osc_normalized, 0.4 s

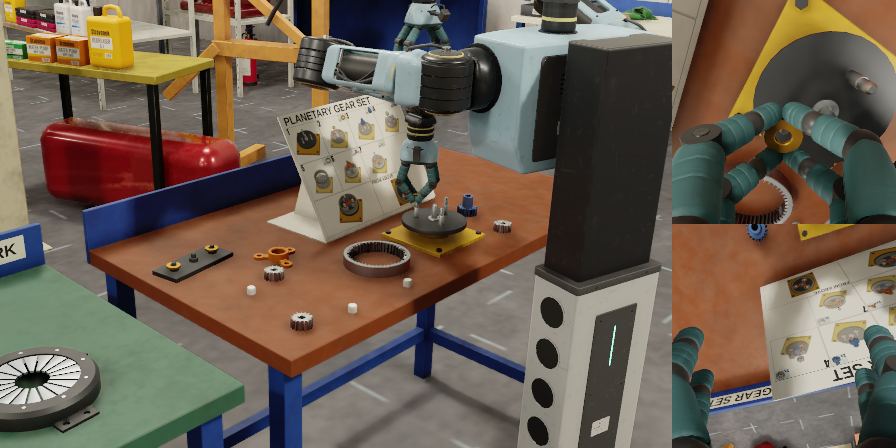R 564 -80 363, 0 0 -100, 0 100 0, 112, tips 19 -66 131, 19 66 131, -19 66 131, -19 -66 131. L 381 50 99, 0 0 -100, -70 -71 0, 0, tips 20 6 129, 19 -9 130, -19 -8 129, -19 6 130. Base. Camera -1037 1114 723, 80 -48 -37, -51 -86 1

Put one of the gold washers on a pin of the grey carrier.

[0.000, 0.000, 0.000, 0.000, 0.000, 0.000, -1.00, 0.000, 0.000, 0.000, 0.000, 0.000, 0.000, 0.000, 0.000, 0.000, 0.000, 0.000, 0.000, -0.008, 0.001, -0.097, 0.000, 0.000, 0.000, 1.00, 0.000, 0.000, 0.000, 0.000, 0.000, 0.000, 0.000, 0.000, 0.000, 0.000, 0.000, 0.000, 0.000, 0.000, 0.000]
